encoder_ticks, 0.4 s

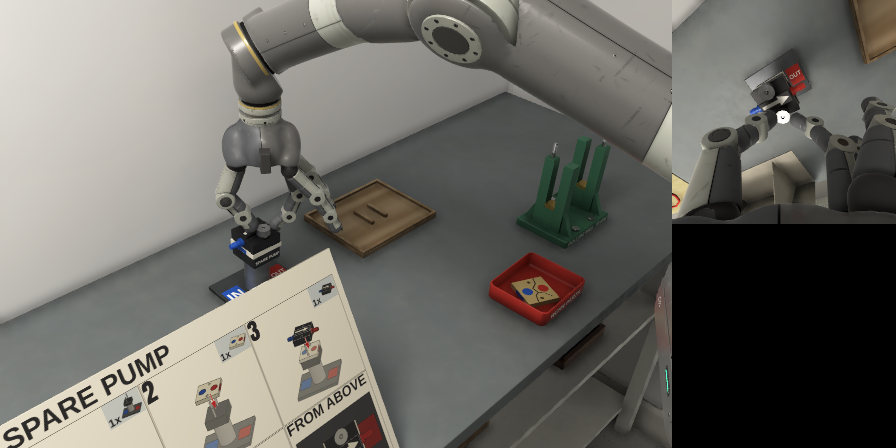R joints -4 59 -38 73 17 71 95, 705 -205 153, 0 -1 -100, -89 -45 0, 16, tips 0 -21 176, 30 106 170, 0 18 177, -30 106 170. Torso joints 834. Base. Camera 346 670 803, 22 -79 -57, -96 -29 3
2001,2717,1613,2874,2246,2858,3134,16,0,-21,176,30,106,170,0,18,177,-30,106,170,834,0,0,2048

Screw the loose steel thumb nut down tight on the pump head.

2077,2676,1754,2870,2118,2820,2640,22,0,-24,176,30,119,161,0,21,178,-30,118,162,834,0,0,2048
